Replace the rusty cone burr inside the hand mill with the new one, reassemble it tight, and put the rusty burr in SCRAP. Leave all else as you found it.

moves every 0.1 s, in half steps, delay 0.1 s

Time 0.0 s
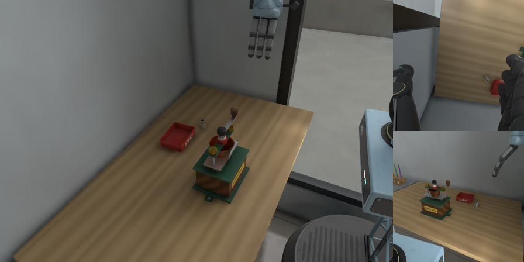C539 R559609514500600500464500407152t500408676i530590678m500590678r470590678e626490434

hold
Ri500503499r500503499
Ri500513494r500513494
Ri500520490r500520490
Ri500528483r500528483
Ri500522485r500522485
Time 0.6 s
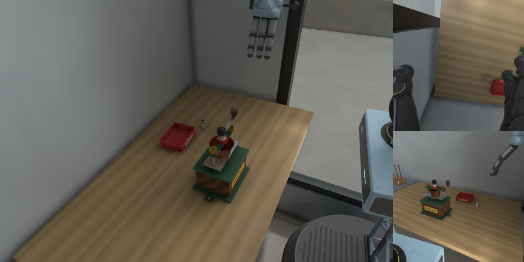C539 R559609514500600500464500407152t500407676i530615665m500590678r470615665e626490434

Ri500512491r500512491
Ri500506495r500506495
Ri500503497r500503497
hold
R494500486500504500500t500504500m500497500
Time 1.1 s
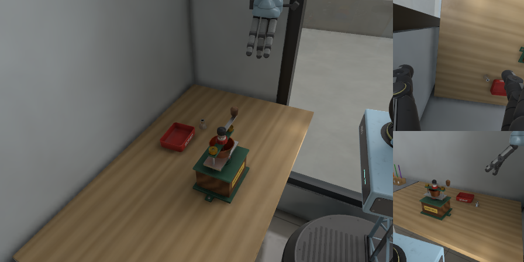C539 R559609514500600500464500407152t500407676i530623659m500590678r470623659e626490434

R483502466500512500500t500507500m500493500
R468502438500522500500t500510500m500490500
R457502418500530500500t500510500m500490500
R452504406500534500500t500510499m500490499
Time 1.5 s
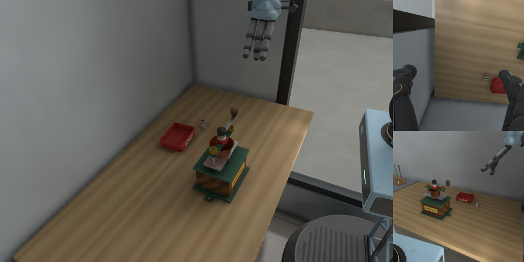C539 R555610505500600500454500411142t500416676i530621660m500581679r470621660e626489429

R451504402500536500500t500508499m500490499
R451504402500536500500t500507500m500490500
R451504402499536501500t500506500m500490500
R448504402499536501500t500507500m500495500
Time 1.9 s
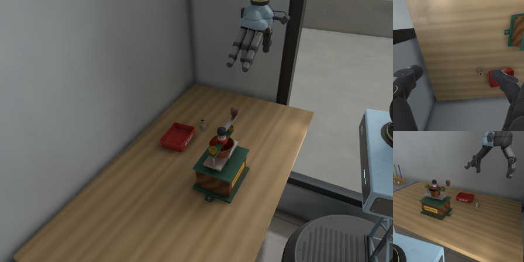C539 R545610486501600501433501426120t500425676i530621660m500568678r470621660e625487421

R449504400499536501500t500508500m500496500
R448504402499536501500t500499500m500498500
R451504402499536501500t500508501i500501499m500478500r500501499
R451504402497536500500t500499500i500504497m500499500r500504497
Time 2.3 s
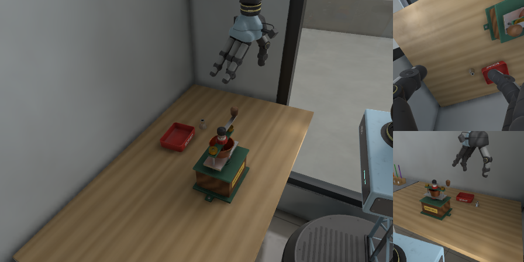C539 R534611466500600501416500445109t500430676i530621660m500563678r470621660e623487417

R451504402497536500500t500503499
R449504403499536501500t500503500m500502500
R451504402500536500500t500503499m500504499
R451504402500536500500m500503500
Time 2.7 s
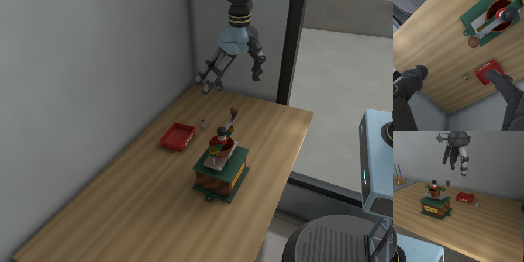C539 R524612446500600500405500468101t500434676i530624657m500558678r470624657e620487415

R449506403499536501500
R451504404499536501500
R451504404499534501500
R458504417499530501500
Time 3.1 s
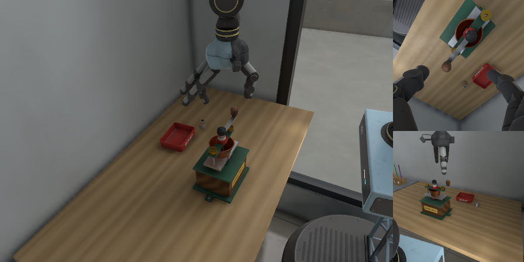C539 R513613424501600501400501496104t500435676i530625657m500562678r470625657e613488413

R468504435499524501500
R481500462499514501500
R491500483
hold
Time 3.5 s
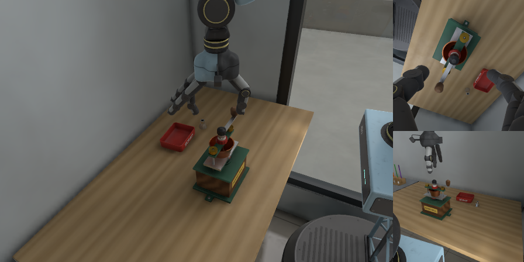C539 R508614415500600500400500508104t500435676i530625657m500562678r470625657e610489413

hold
hold
R501502501500508500500t500502500m500499500
R503506503500518500500t500506500m500495500e499502507
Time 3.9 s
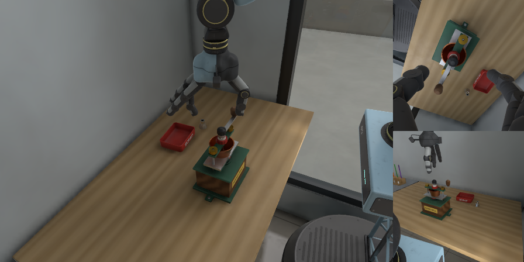C539 R508614415500600500400500508104t500435676i530625657m500562678r470625657e610489413

R503510503500528500500t500509500m500492500
R504514504500534500500t500511500m500489500
R504514501500538500500m500489500
R504514501500538500500t500506500m500488495
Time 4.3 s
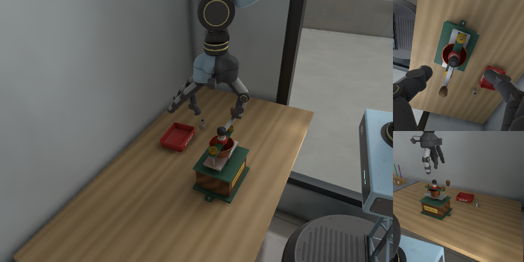C539 R509616416500600500405500531083t500446676i530625657m500552678r470625657e609490414

R503514503500538500500t500505500m500488490
R504514504500538500500t500507497m500489486
R504514501500538500500t500509492m500490487
R506514503500538500500t500511487m500491491
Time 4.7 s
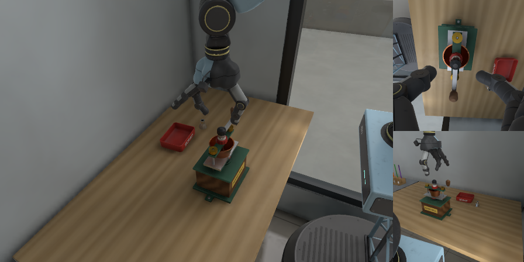C539 R510619416500600500415500552063t500452674i530625657m500537666r470625657e608490413

R504514501500538500500t500511485m500490496
R504514504499538501500t500510489m500491499
R503514503499538501500t500507494m500495500
R503514503500538500500t500505498m500497500
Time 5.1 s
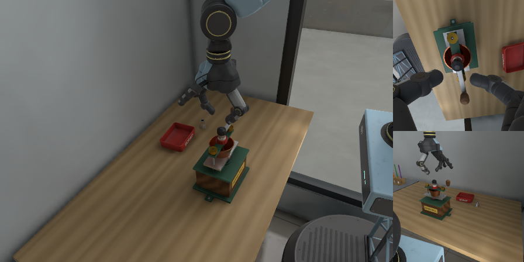C539 R511622417500600500432500573037t500466659i530625657m500526660r470625657e607490413

R504514501500538500500t500504500
R504514504500538500500t500504501
R506516503500538500500t500505501
R504520501500538500500t500505500i500499501m500498499r500499501
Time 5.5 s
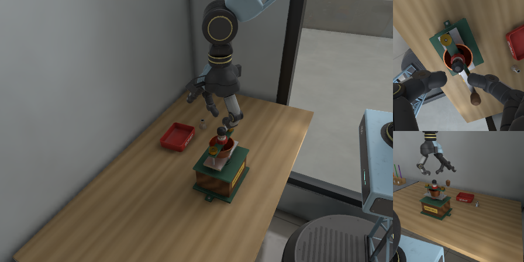C539 R511625417500600500454500589031t500470658i530625657m500524660r470625657e606490412

R504528501500534500500t500506498i500495504m500493497r500495504
R503534503500528500500t500499500i500500499m500499500r500500499
R501536501500518500500t500500501i500501499m500502501r500501499
R500532500t500499501
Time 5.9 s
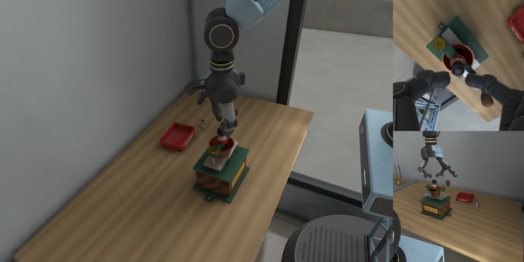C539 R512631418500600499475501597024t500474657i530622659m500521659r470622659e603491413

R500518500r500502499
hold
hold
hold
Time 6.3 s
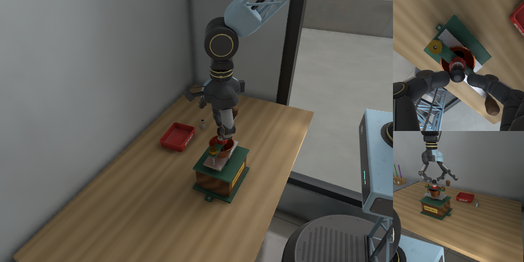C539 R512634418500600500477500597027t500474658i530624657m500524660r470625657e602492413

R500500500500498500500t500504500m500496500
Rt500506500m500495500
R500500500501498501500m500495500
R501500501501498501500t500499500m500495500
